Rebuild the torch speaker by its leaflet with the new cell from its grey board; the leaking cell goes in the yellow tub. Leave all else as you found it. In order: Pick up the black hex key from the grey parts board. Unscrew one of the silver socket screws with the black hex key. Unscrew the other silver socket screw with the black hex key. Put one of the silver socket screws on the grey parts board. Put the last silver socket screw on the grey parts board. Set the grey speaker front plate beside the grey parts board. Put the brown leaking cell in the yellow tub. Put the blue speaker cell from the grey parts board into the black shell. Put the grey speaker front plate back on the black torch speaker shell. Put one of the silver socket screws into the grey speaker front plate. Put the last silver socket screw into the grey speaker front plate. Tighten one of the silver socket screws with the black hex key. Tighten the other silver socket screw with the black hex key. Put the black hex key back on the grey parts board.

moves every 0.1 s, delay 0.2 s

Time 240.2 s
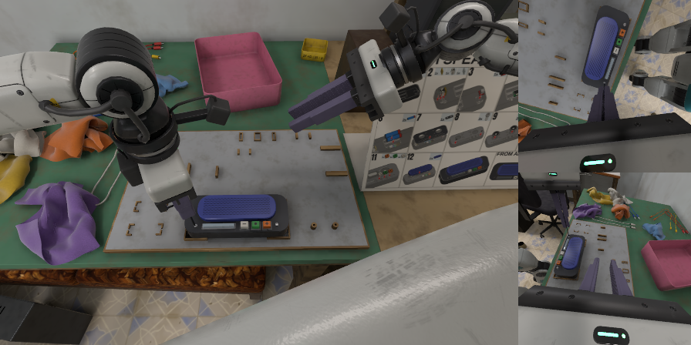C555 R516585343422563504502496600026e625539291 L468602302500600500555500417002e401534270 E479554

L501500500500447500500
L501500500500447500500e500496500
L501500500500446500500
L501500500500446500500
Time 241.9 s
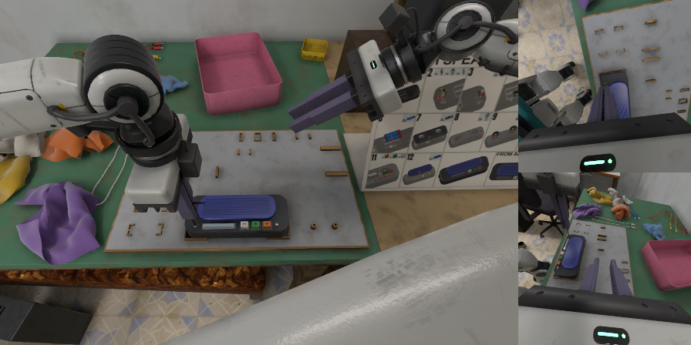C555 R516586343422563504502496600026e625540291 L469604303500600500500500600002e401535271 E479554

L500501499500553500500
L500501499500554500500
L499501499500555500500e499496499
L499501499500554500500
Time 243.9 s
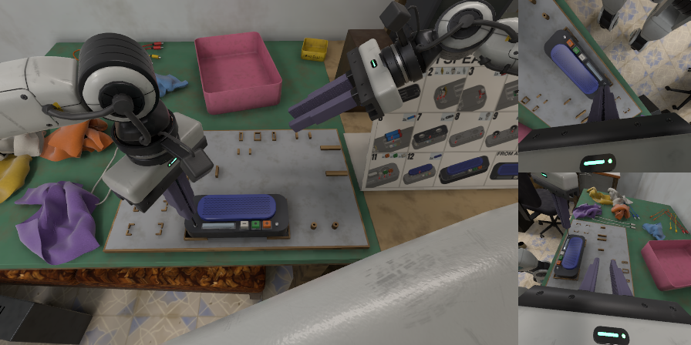C555 R516585343422563504502496600026e625539291 L469604303500600500442500418002e401535270 E479554

L500501501500553500500
L500501501500553500500
L501501500501548500500
L501501500501541500500
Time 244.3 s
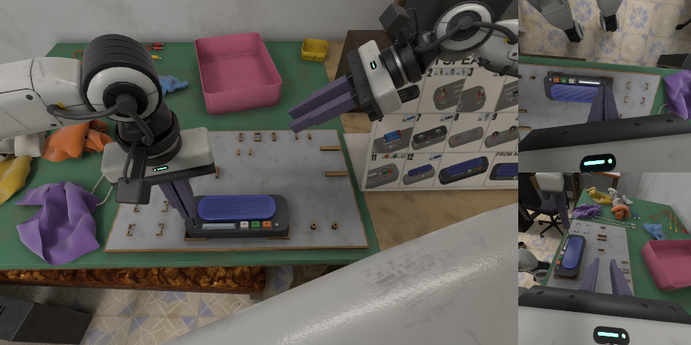C555 R516586343422563504502496600026e625540291 L469604303500600499401500485002e401536271 E479554

L500501500501531500500
L500501501500520500500
L500499501500505500500
L500497501500493501500
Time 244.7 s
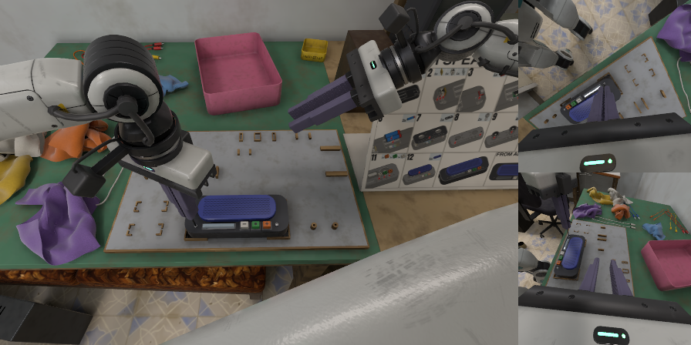C555 R516586343422563504502496600026e625540291 L469604303500600500411500545002e401536271 E479554

L500495500501488501500
L500495500501488500500
L500498500500488500500
L500500500500485500500
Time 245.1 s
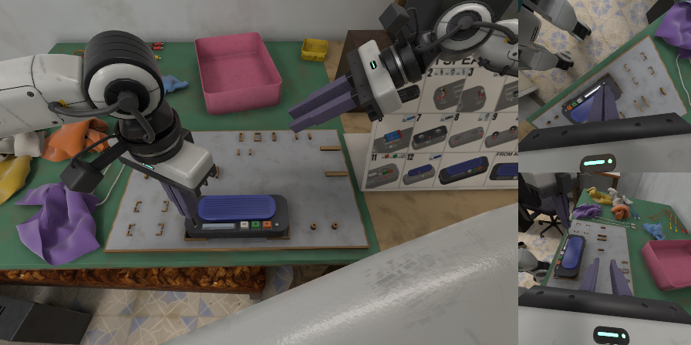C555 R516586343422563504502497600026e625540291 L469603303500600500409500542002e401535271 E479554

L499501500500471500500e499495499
Re501499500 L499501500500455500500
L499499500500448499500
L500500500500447499500
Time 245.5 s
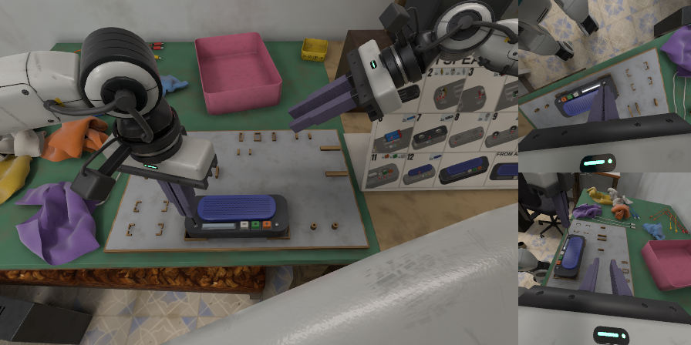C555 R516585343422563504502496600026e625539291 L469602303500600500401500515002e401533271 E479554

L499501499500447500500
L499500500500446500500
L500500500500446500500
L500500499500447499500
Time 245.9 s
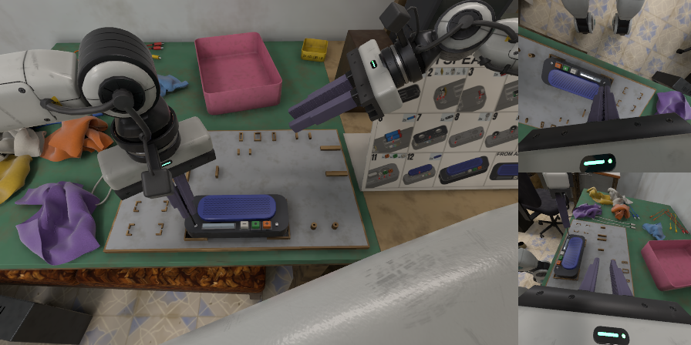C555 R516585343422563504502496600026e625539291 L468603303500600500420500440002e401533271 E479554

L500500499500447500500
L500500499500446500500
L500500499500446500500
L500500499500447500500
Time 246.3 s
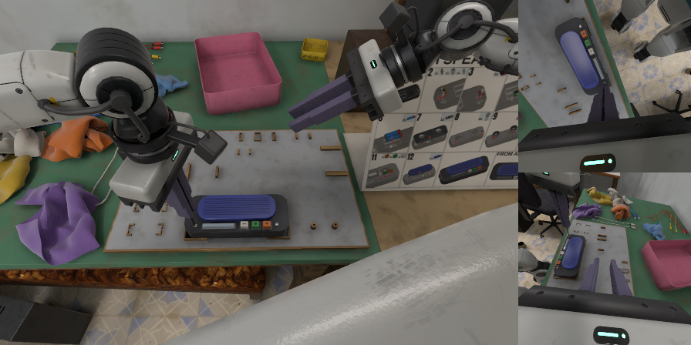C555 R516585343422563504502496600026e625539291 L468602303500600500488500401002e401533270 E479554

L500500499500447500500
L501500499500446500500
L501500500500446500500
L501500500500447500500
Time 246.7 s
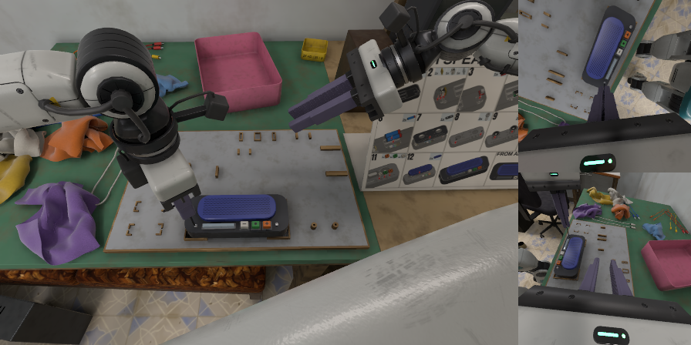C555 R516585343422563504502496600026e625539291 L468602302500600500564500423002e401533270 E479554

L501500500500447500500
L501500500500446500500
L501500500500446500500e500496500
L501500500500446500500
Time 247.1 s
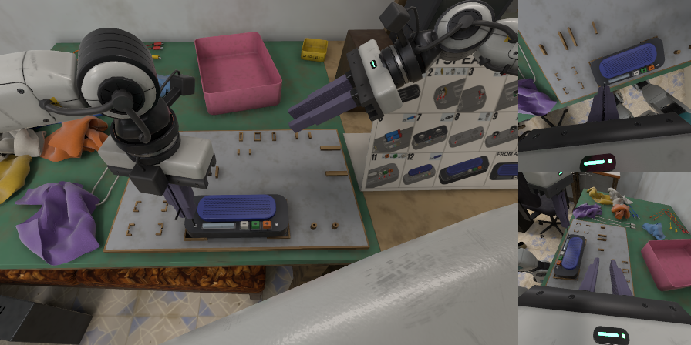C555 R516585343422563504502497600026e625539291 L469602302500600500600500493002e401533270 E479554

L501500500500447500500
L501500501500447500500
L500500501500446500500
L500500501500448500500
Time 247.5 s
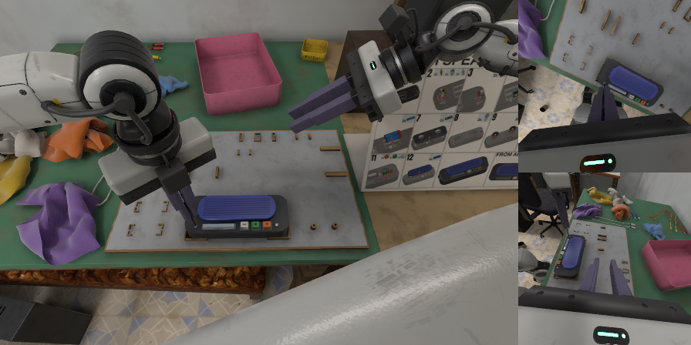C555 R516586343422563504502496600026e625539291 L469603302500600500574500567002e401532271 E479554

L500503500500461500500
L500505500500475500500
L500504500500487500500
hold
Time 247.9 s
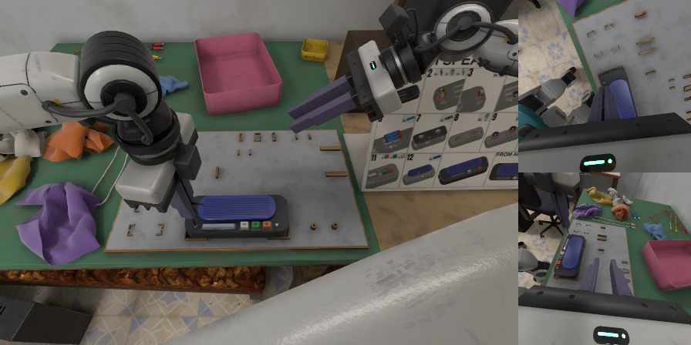C555 R516586343422563504502497600026e625539291 L469603303500600500511500599002e401532271 E479554

hold
L500501500500523500500
L500501500500545500500
L500501499500553500500e501497500
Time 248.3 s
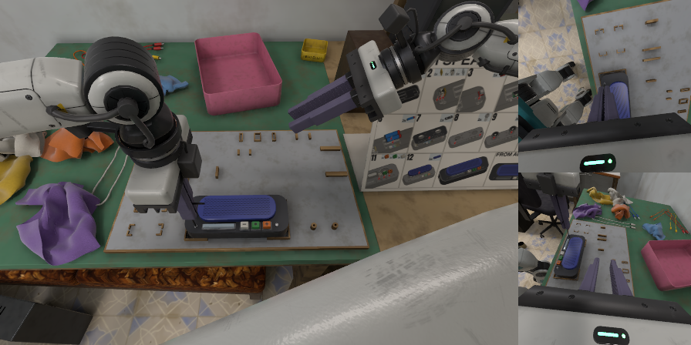C555 R516586343422563504502496600026e625539291 L469604303500600500500500600002e401533271 E479554

L499501499500554500500
L499501499500554500500
L499501499500554500500
L499501499500553500500
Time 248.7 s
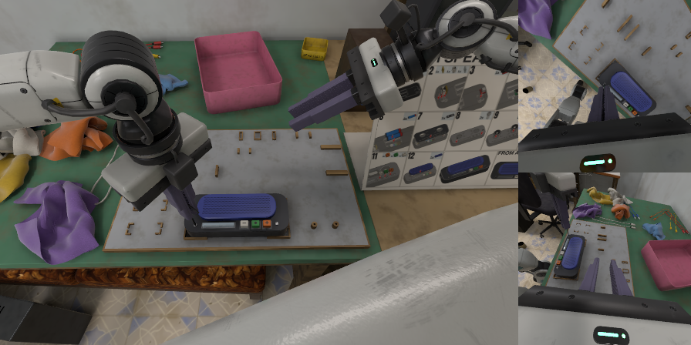C555 R516584343422563504502496600026e625539291 L469603302500600500567500575002e401531271 E479554

L499501500500553500500
L499501500500554500500
L499501500500554500500
L499501500500553500500
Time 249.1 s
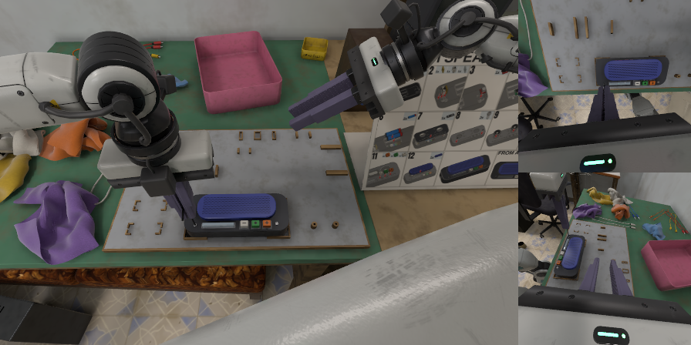C555 R516584343422563504502496600026e625539291 L469603302500600500600500503002e401532270 E479554

L499501500500553501500e500497500
L499501500500554501500
L499501501500554501500
L499501501499553500500
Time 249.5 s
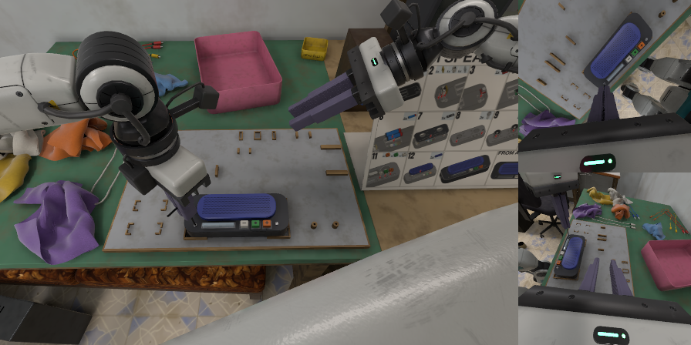C555 R516584343422563504502496600026e625539291 L469603302500600500572500430002e400532270 E479554

L499501501499553500500
L499501501500553500500
L499501501500553501500
L500501501500554501500
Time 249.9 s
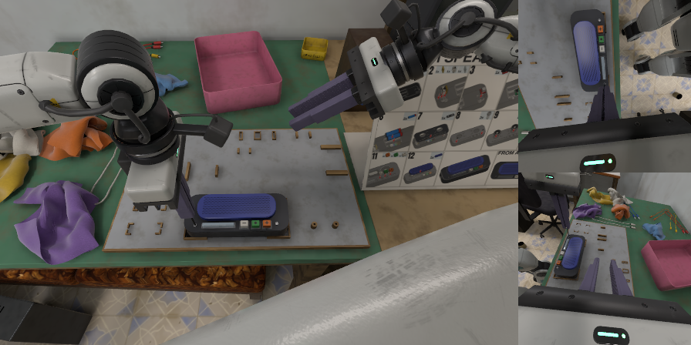C555 R516584343422563504502496600026e625539291 L468603303500600500499500400002e400533270 E479554

L500501501500554501500e501498501
L500501501500553500500
L500501501500553500500
L500501501501554500500
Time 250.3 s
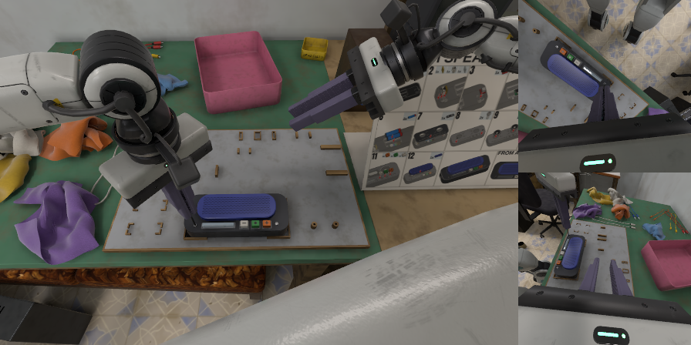C555 R516585343422563504502496600026e625539291 L468604303500600500427500432002e401533271 E479554

L500501500501553500500
L500501500500547500500
L501501501500541501500
L501501500500531501500
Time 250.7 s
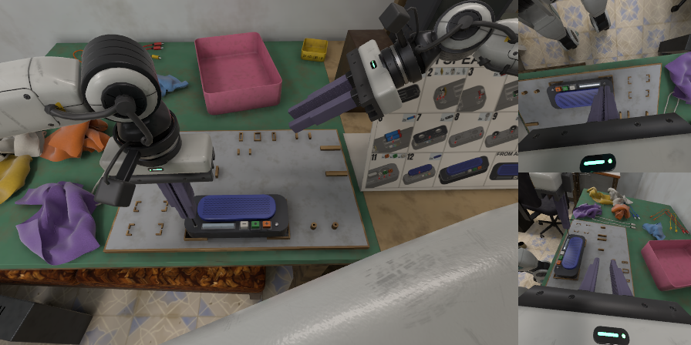C555 R516585343422563504502497600026e625539291 L469604303501600500400501505002e401534271 E479554

L500500500501521500500
L500499500501506500500
L500497501500493500500
L500495501500487500500
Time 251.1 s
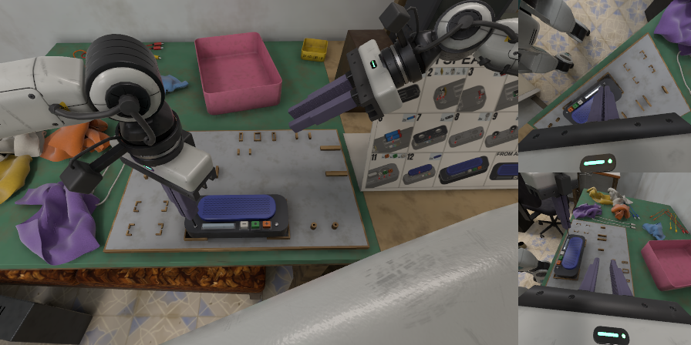C555 R516585343422563504502496600026e624539291 L469604303500600500414500551002e401535271 E479554

L500495501500487500500
L500498500500488500500
L500500500500486500500
L500500500500471500500
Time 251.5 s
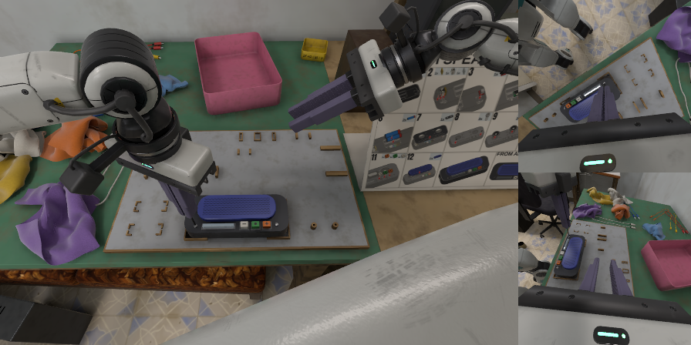C555 R516585343422563504502496600026e625539291 L469603303500600500407500538002e401534271 E479554

L499500500500455500500e499495499
L499500500500448500500
L499500499500447500500
L499500499500447500500
